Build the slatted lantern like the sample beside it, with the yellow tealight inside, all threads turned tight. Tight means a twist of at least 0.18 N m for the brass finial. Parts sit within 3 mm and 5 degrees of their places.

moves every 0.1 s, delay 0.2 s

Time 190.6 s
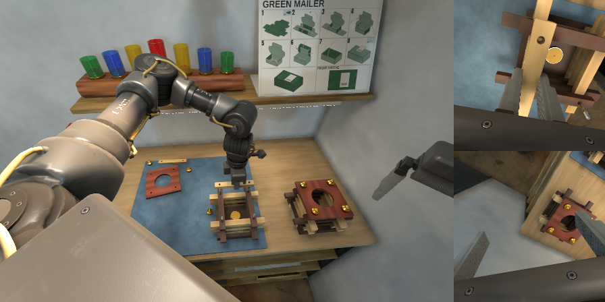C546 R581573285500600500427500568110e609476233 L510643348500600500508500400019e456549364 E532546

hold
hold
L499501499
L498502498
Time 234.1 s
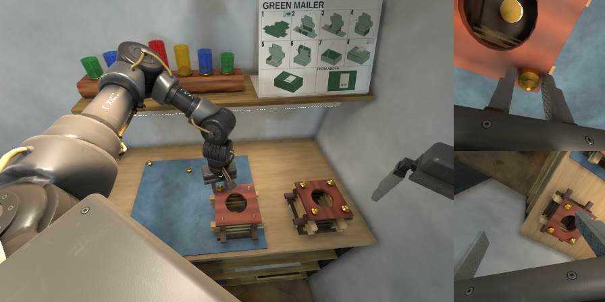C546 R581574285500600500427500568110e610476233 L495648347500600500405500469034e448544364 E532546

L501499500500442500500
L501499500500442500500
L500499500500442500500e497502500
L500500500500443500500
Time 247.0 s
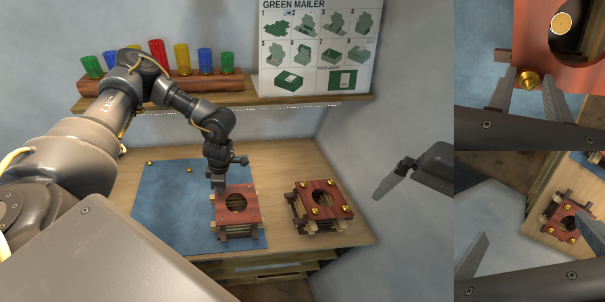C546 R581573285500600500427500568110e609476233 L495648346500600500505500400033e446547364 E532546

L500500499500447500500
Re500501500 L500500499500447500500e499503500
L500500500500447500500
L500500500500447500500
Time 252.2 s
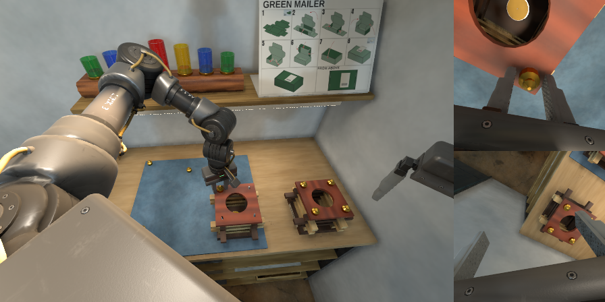C546 R581573285500600500427500568110e609476233 L495648346500600500412500453035e448544364 E532546

L500500500500443500500e498504500
L499500500500442500500
L500500500500443500500
L500500500500442500500e497504500
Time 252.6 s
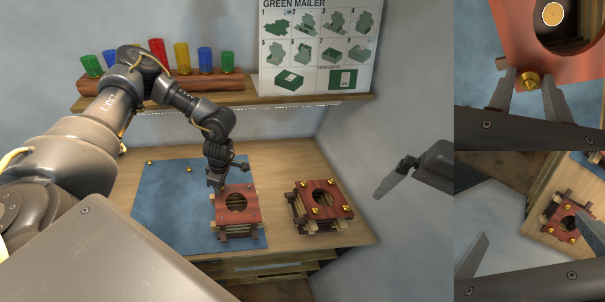C546 R581572285500600500427500568110e609476232 L495647347500600500476500403033e447545364 E532546

L500500500500442500500
L500499500501443500500
Re501500500 L500500499500443500500e499503500
L500500499500443500500
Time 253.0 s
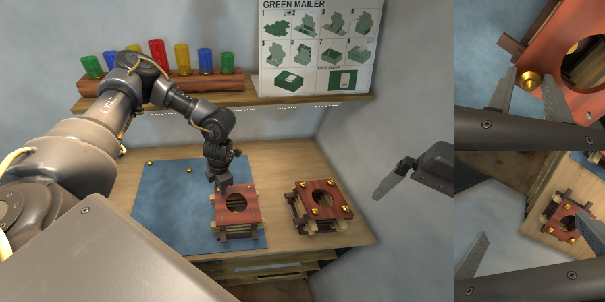C546 R581573285500600500427500568110e610476233 L495648347500600500556500417033e445548364 E532546

L500500500500442500500
L500500500500442500500
L500500500500443500500
L500499500500443500500e501501500
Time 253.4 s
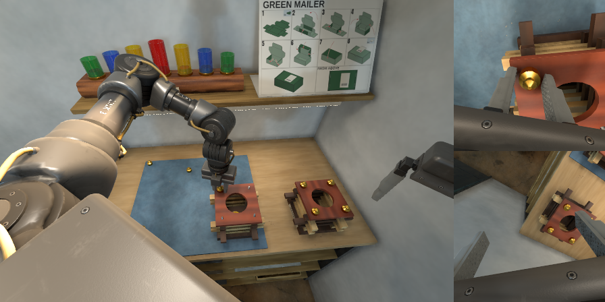C546 R581573285500600500427500568110e610476233 L495648346500600500597500476033e444550364 E532546

L500499500500443500500
L500499500500443500500
L500500500500442500500
L500500500500442500500
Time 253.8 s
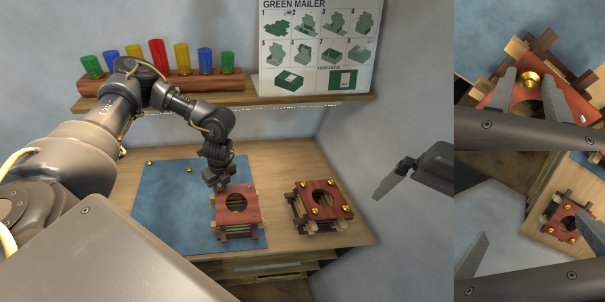C546 R581573285500600500427500568110e610476233 L495647347500600500577500564033e444551364 E532546

L500500499499442500500e499501500
L500500500499443500500
L500500500500443500500
L500500500500442501500
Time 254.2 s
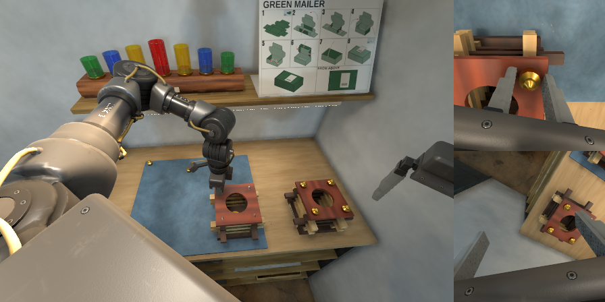C546 R581573285500600500427500568110e610476233 L495648347500600500504500600033e443553364 E532546

L500500499500451500483
L500500499500488500500e501500500
L500500500500530500500
L500500500500551500500
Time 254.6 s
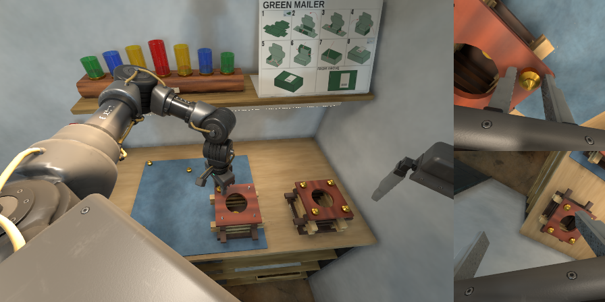C546 R581573285500600500427500568110e610476233 L495648347500600500439500579033e442556363 E532546

L500501500500555500500e503496500
L500501500500555500500
L500501500500555500500
L500501500500555500500e503496500
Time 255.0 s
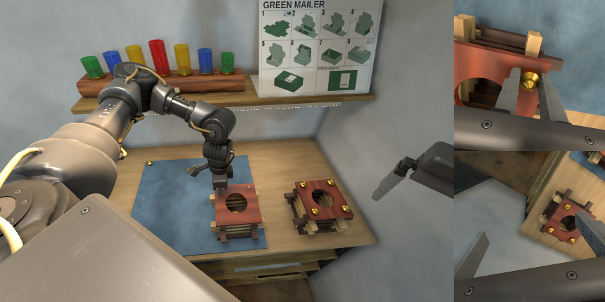C546 R581573285500600500427500568110e610476233 L495648347500600500502500600023e443554364 E532546

L500501500500555500500
L500501499500556500500
L500501499500556500500
L500501499500556500500e504495500
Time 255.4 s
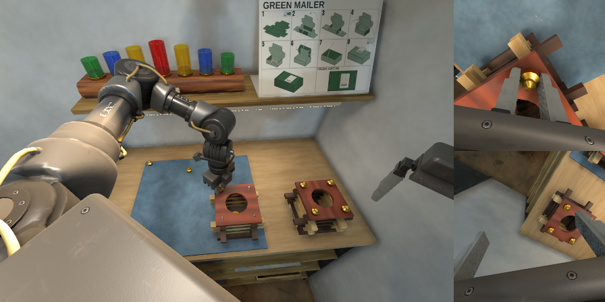C546 R581573285500600500427500568110e610476233 L495648347500600500573500568023e444552364 E532546

L500501499500555500500
L500501499500556500500
L500501499500556500500
L500501499500555500500e503495501
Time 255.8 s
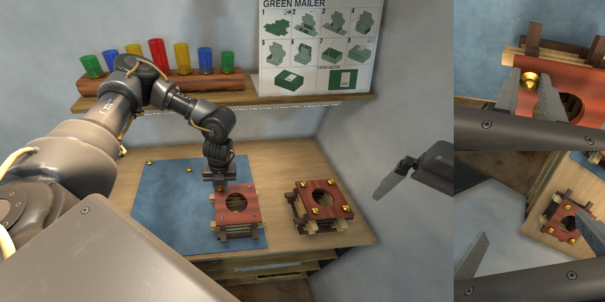C546 R581572285500600500427500568110e609476233 L495647347500600500600500494023e444550364 E532546

L499501499500555500500
L499501499500556500500
L499501499500556500500
L499501499500555500500e504493500
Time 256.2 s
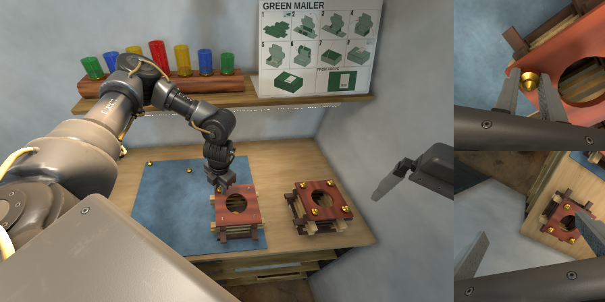C546 R581574285500600500427500568110e610476233 L495649347500600500565500424023e445549364 E532546

L499501500500555500500
L499501500500556500500
L499501500500555500500
L499501500500555500500
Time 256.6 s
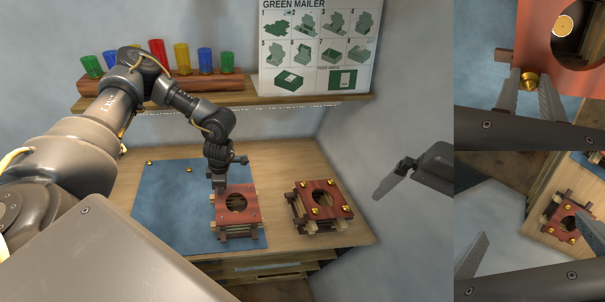C546 R581573285500600500427500568110e610476233 L495648347500600500490500401023e446546364 E532546

L499501500500556500500e503494500
L499501500500556500500
L499501500500552500500
L499501500500533500500
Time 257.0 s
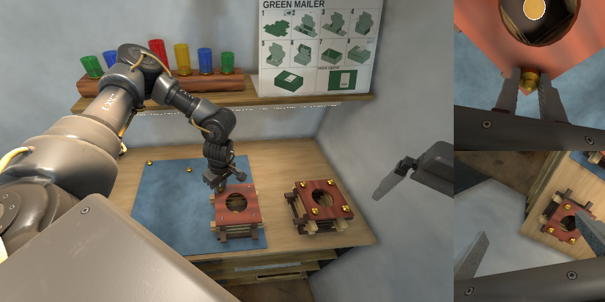C546 R581573285500600500427500568110e610476233 L495648347500600500421500439023e447545364 E532546

L499501501500513500500
hold
L499501501500500500500
hold
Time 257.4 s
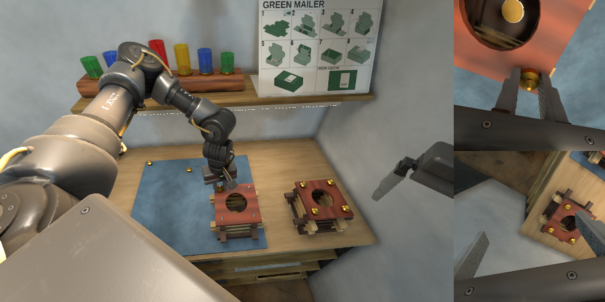C546 R581573285500600500427500568110e610476233 L495648347500600500404500474023e448544364 E532546

L500501501500488500510
L500501501500468500500
L499501501500453500500e498504500
L499500500500449500500
L500499499500448500500
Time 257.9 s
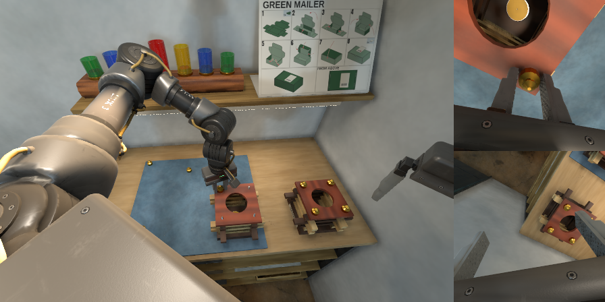C546 R581573285500600500427500568110e610476233 L495648347500600500411500455033e447545364 E532546

L501499499500448500500e498504500
L500500500500448500500
L500500500500449500500
Re500500500 L500500500500448500500e499502500
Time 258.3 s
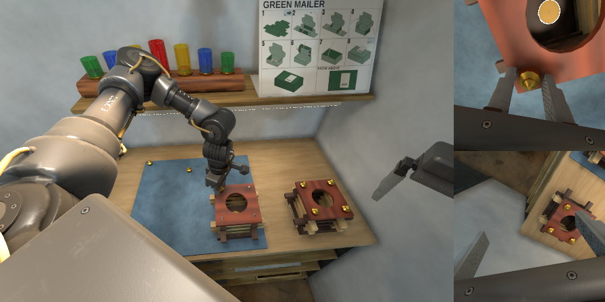C546 R581573285500600500427500568110e610476233 L495648347500600500466500406033e446546364 E532546

L500500500500448500500
L500500500500448500500
L500500500500448500500
L500500500500448500500e500503501
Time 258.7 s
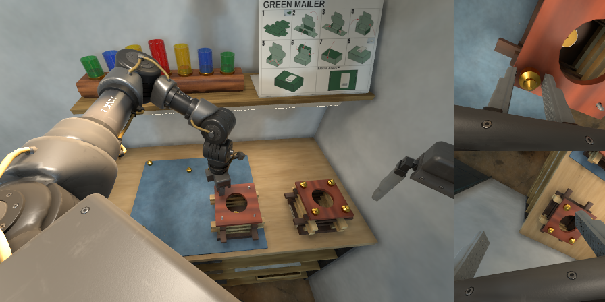C546 R581573285500600500427500568110e610476233 L495648347500600500539500408033e446548364 E532546

L500499500500448501500
L500500500500448501500
L500500499500449500500
L500500499500448500500e499503500
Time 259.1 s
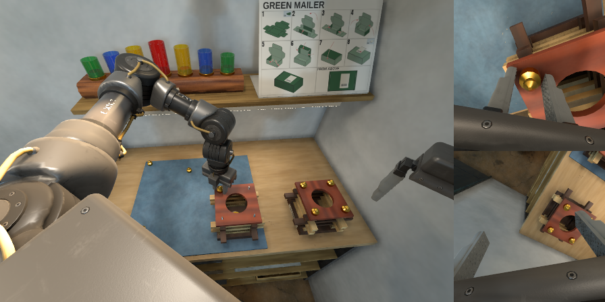C546 R581574285500600500427500568110e610476233 L495649347500600500592500460033e445550364 E532546

L500499500500448500500
L500500500500448500500
L500500500500448500500
L500500500500466500482
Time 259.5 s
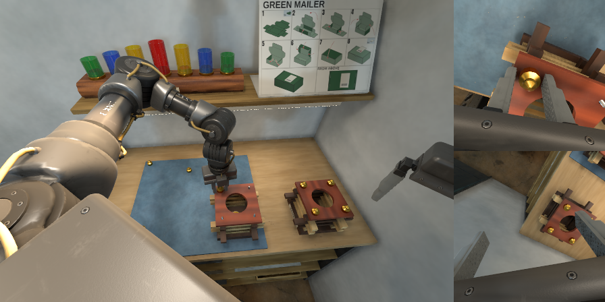C546 R581573285500600500427500568110e610476233 L495648346500600500595500533033e444551364 E532546

L500500500500497500500
L500500500500522500500e504495500
L500500500500530500500
L500501499500531500500
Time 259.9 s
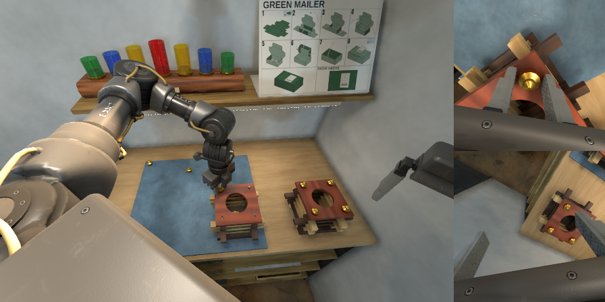C546 R581573285500600500427500568110e610476233 L495648347500600500571500570028e443553364 E532546

L500501499500530500500
L500501499500531500500
L500501499500531500500
L500501499500530500500
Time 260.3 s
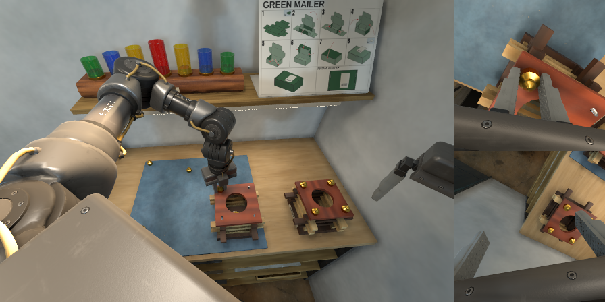C546 R581573285500600500427500568110e610476233 L495648347500600500594500533025e444551364 E532546

L500501499500531500500
L500501499500527500500e503496500
L500500500500495500500
hold
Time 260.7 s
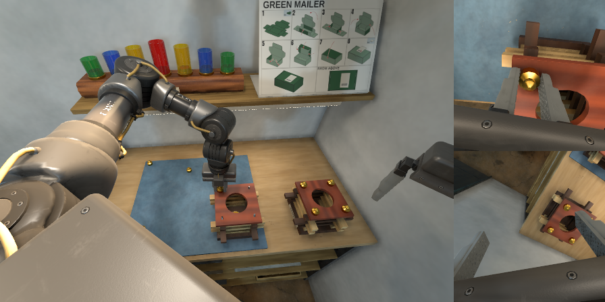C546 R581573285500600500427500568110e610476233 L495648347500600500600500490025e444551364 E532546

hold
hold
hold
L500500500500507500500
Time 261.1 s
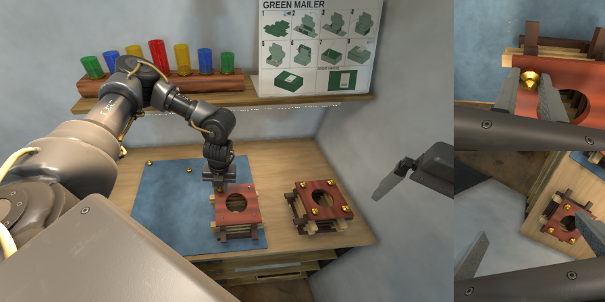C546 R581573285500600500427500568110e610476233 L495648346500600500600500494024e444551364 E532546

L500501500500515500500
L500501500500519500500
L500502500500518500500
L500502500500511500500
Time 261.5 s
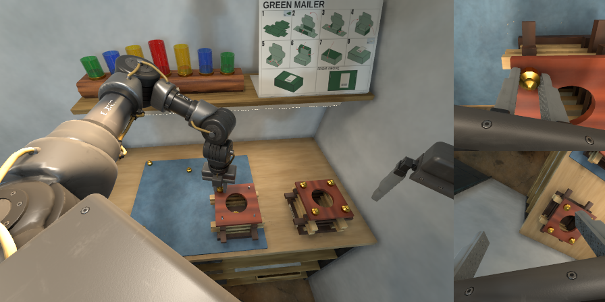C546 R581573285500600500427500568110e610476233 L495649347500600500598500481024e445551364 E532546

L500502500500505500500
hold
hold
L500502500500505500500
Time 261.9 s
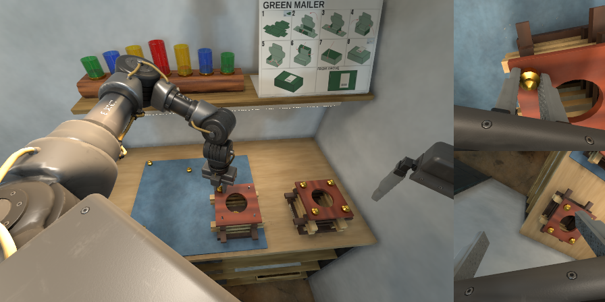C546 R581573285500600500427500568110e610476233 L495649347500600500595500468023e445551364 E532546

L500502500500508500500
L500502500500506500500
L500502500500503500500
hold
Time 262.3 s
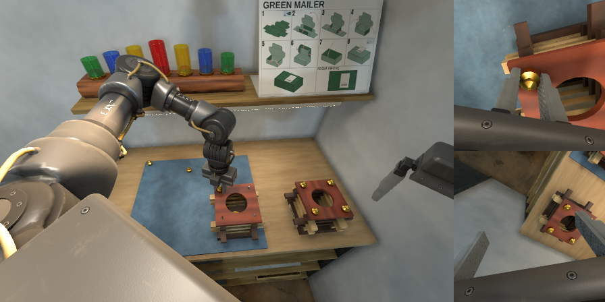C546 R581573285500600500427500568110e610476233 L495649347500600500592500462023e445550364 E532546

hold
L500502500500506500500
L500502500500511500500
L500502500500509500500
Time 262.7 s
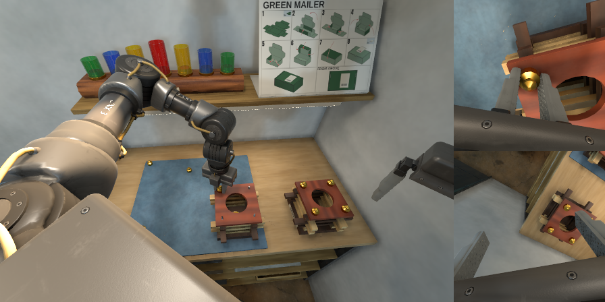C546 R581573285500600500427500568110e610476233 L495649347500600500592500460023e445550364 E532546

hold
hold
L500500500500500500500
hold
hold
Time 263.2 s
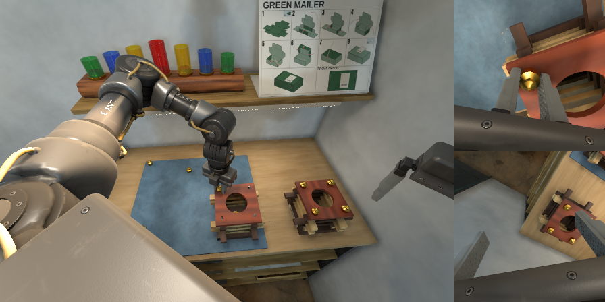C546 R581573285500600500427500568110e610476233 L495649347500600500588500452023e445550364 E532546

hold
L500500500500500500513
hold
hold
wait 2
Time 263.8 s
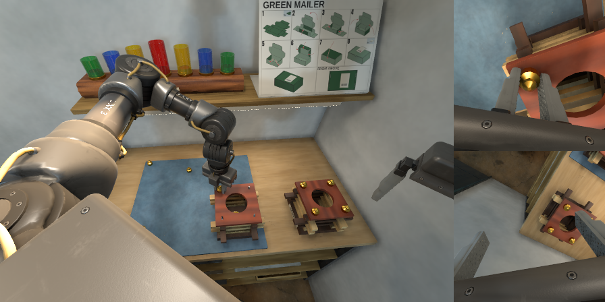C546 R581573285500600500427500568110e610476233 L495649347500600500588500452025e445550364 E532546

L500493500500501500500
L499485499
L490481496500496500500
L477483492500490500500
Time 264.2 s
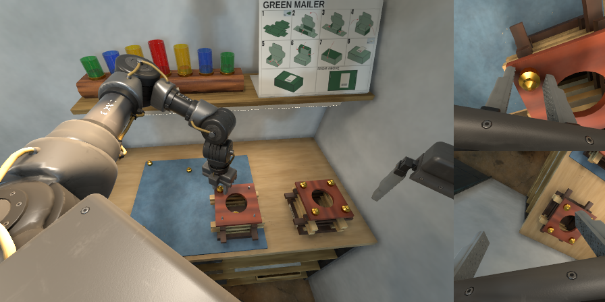C546 R581573285500600500427500568110e610476233 L495648347500600500588500452036e444550364 E532546

L466495489500486500500
L458510487500483500500
L454520485500481500500
L455521485500481500500
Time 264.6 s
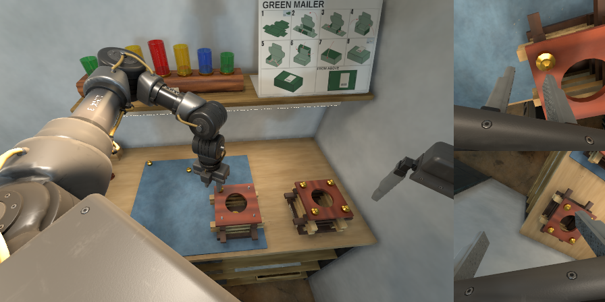C546 R581573285500600500427500568110e609476233 L487642344500600500593500462036e435546363 E532546

L456520485500481500500e459513488
L457520485500481500500
L456520485500482500500
L456520485500482500500
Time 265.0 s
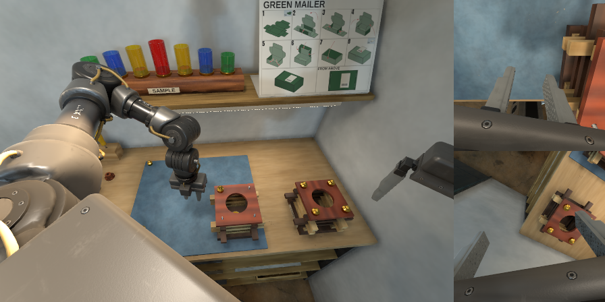C546 R581573285500600500427500568110e610476233 L468650338501600500599499489036e418553359 E532546

L456520485500481500500
L455521485500481500500
L456520486500482500500
L455520485500481500500
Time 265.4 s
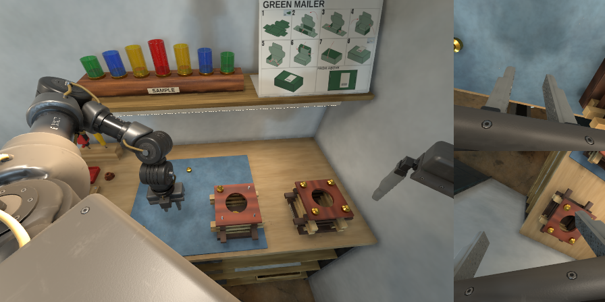C546 R581573285500600500427500568110e610476233 L449659331500600500599499517036e399559349 E532546

L456520485500481500500
L456520485500482500500
L464516488500485500500
L474511491500489500500
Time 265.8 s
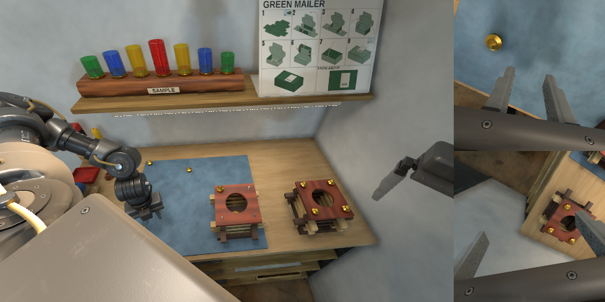C546 R581573285500600500427500568110e610476233 L431667325500600500590500543036e381560335 E532546

L486506496500494500500
hold
hold
hold
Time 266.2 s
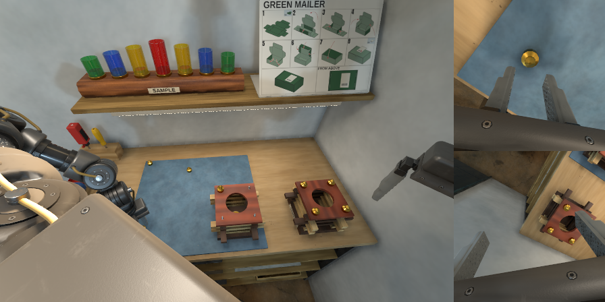C546 R581573285500600500427500568110e610476233 L419673321500600500582500558036e374558326 E532546

hold
L499504501
L499508502
L498513503
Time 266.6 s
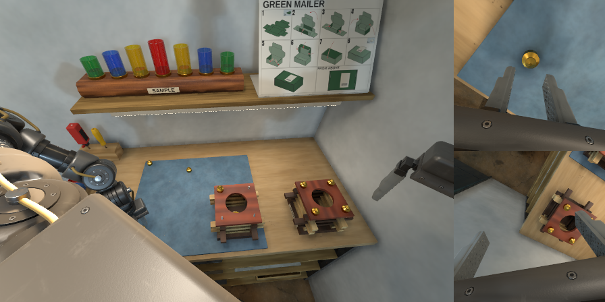C546 R581573285500600500427500568110e610476233 L419673321500600500582500558036e373558326 E532546

L498516504
L498517503
L499516501
L500513500e504509503
